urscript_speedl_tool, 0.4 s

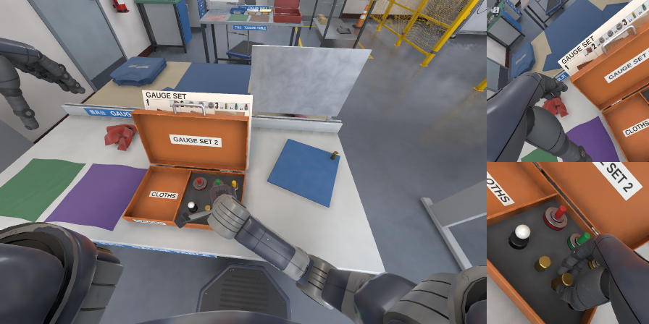R -81 552 232, -5 100 -1, -23 0 97, 12, tips 14 33 124, 24 59 126, 6 61 125, -10 43 55, -22 42 51. L -366 192 294, 0 100 0, -9 0 -100, 96, tips 15 12 123, 21 -106 124, 4 -106 125, -13 -107 122, -28 -104 102. Base. Head 5 52. Camera 605, 0 79 61, 100 0 0

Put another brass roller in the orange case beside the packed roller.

speedl(in_tool([-0.002, 0.000, 0.015, 0.00, 0.00, 0.00]), a=5) # right
rq_move(255) # right
set_thumb([0.000, 0.000, 0.000]) # right
set_index([0.000, 0.000, 0.000]) # right
set_middle([0.000, 0.000, 0.000]) # right
set_ring([0.000, 0.000, 0.000]) # right
set_little([0.000, 0.000, 0.000]) # right
speedl(in_tool([0.000, 0.000, 0.000, 0.00, 0.00, 0.00]), a=5) # left
rq_move(0) # left
set_thumb([0.000, 0.000, 0.000]) # left
set_index([0.000, 0.000, 0.000]) # left
set_middle([0.000, 0.000, 0.000]) # left
set_ring([0.000, 0.000, 0.000]) # left
set_little([0.000, 0.000, 0.000]) # left
set_base([0.000, 0.000, 0.000])
set_head([0.00, 0.00])
